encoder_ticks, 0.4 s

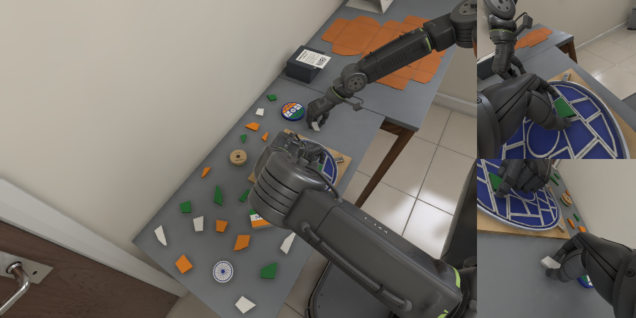R joints 88 63 -123 99 99 -21 -22, 496 -271 13, 0 0 -100, 68 73 0, 9, tips 13 24 105, 13 54 106, 5 37 62, -8 34 56, -18 33 50. L joints 96 -3 -137 77 -4 32 111, 413 -111 27, -34 0 -94, 1 100 0, 31, tips 13 -9 105, 12 -69 106, 5 -36 61, -8 -34 55, -18 -33 49. Torso joints 675. Base. Camera 301 350 757, 39 -40 -83, -81 -58 -9
3055,2769,652,3174,3169,1814,1800,9,13,24,105,13,54,106,5,37,62,-8,34,56,-18,33,50,3138,2019,484,2923,2007,2413,3313,31,13,-9,105,12,-69,106,5,-36,61,-8,-34,55,-18,-33,49,675,0,0,2048

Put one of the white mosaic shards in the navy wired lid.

3069,2777,652,3187,3160,1802,1814,6,13,25,104,13,53,105,5,37,61,-8,34,54,-18,33,49,3154,2024,486,2937,2010,2412,3320,29,13,-11,105,12,-67,105,5,-37,62,-8,-34,55,-18,-33,50,675,0,0,2048
